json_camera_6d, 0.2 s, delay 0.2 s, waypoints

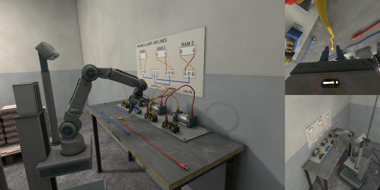R -90 119 1217, -38 85 37, -26 29 -92, 24. Base. Camera 429, -4 -98 -20
{"arm": {"position": [-0.090, 0.119, 1.217], "rotation": [0.888, 0.447, -0.105, -0.256, 0.291, -0.922], "gripper": 0.024}, "base": [0.000, 0.000, 0.000]}

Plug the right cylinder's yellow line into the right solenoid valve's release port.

{"arm": {"position": [-0.137, 0.133, 1.259], "rotation": [0.796, 0.590, -0.136, -0.306, 0.198, -0.931], "gripper": 0.024}, "base": [0.000, 0.000, 0.000]}
